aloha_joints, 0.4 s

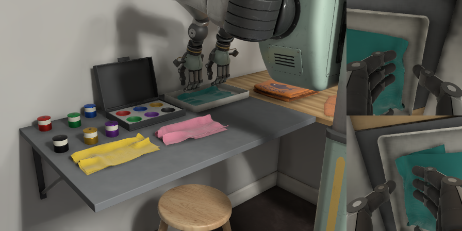R joints 106 31 -122 93 -57 -3 -28, 648 -190 66, 30 0 -96, -96 0 -30, 26, tips 0 -23 145, 23 21 147, 0 21 146, -23 21 146. L joints 104 -3 -120 73 -60 5 -12, 649 -38 68, 29 -1 -96, 96 0 29, 27, tips 0 23 145, 23 -21 147, 0 -22 147, -23 -22 147. Torso joints 689. Base. Camera -474 875 479, 75 -56 -35, -60 -80 -1
[1.811, -0.053, -2.100, 1.273, -1.042, 0.083, -0.204, 0.21, 0.000, 0.023, 0.145, 0.023, -0.021, 0.147, 0.000, -0.022, 0.147, -0.023, -0.022, 0.147, 1.854, 0.534, -2.133, 1.629, -0.997, -0.058, -0.483, 0.21, 0.000, -0.023, 0.145, 0.023, 0.021, 0.147, 0.000, 0.021, 0.146, -0.023, 0.021, 0.146, 0.689, 0.000, 0.000, 0.000]

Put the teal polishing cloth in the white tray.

[1.819, -0.045, -2.091, 1.305, -1.051, 0.073, -0.186, 0.22, 0.000, 0.023, 0.145, 0.023, -0.022, 0.147, 0.000, -0.022, 0.147, -0.023, -0.022, 0.146, 1.861, 0.546, -2.129, 1.660, -1.007, -0.067, -0.467, 0.21, 0.000, -0.022, 0.145, 0.023, 0.021, 0.147, 0.000, 0.021, 0.146, -0.023, 0.021, 0.146, 0.689, 0.000, 0.000, 0.000]
